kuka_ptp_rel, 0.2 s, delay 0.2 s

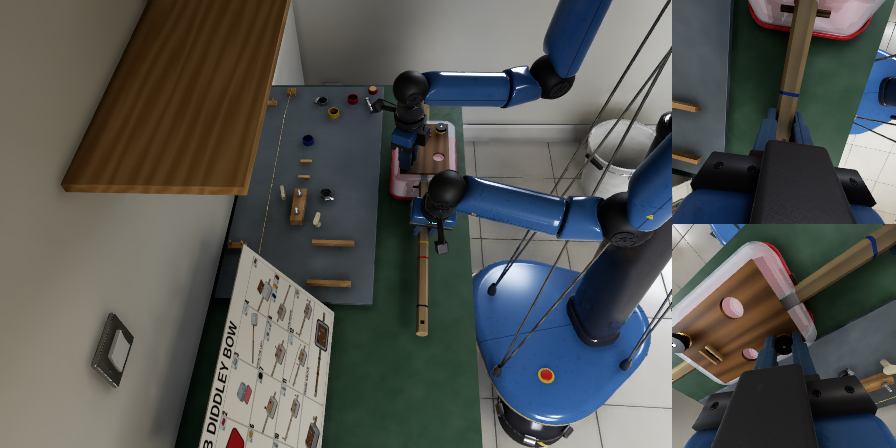R joints 0 0 103 0 -103 -143, 436 -213 90, 0 0 -100, 60 80 0, 24. L joints -28 5 89 13 -81 -79, 443 -30 53, 9 -30 -95, -95 25 -17, 23. Torso joints 816. Base. Camera 687 723 1142, -4 -60 -80, -98 16 -8

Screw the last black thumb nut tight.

R: PTP_REL {A1 0.03, A2 0.10, A3 0.05, A4 0.02, A5 -0.08, A6 11.91}
R: GRIP(0.0)
L: GRIP(11.8)
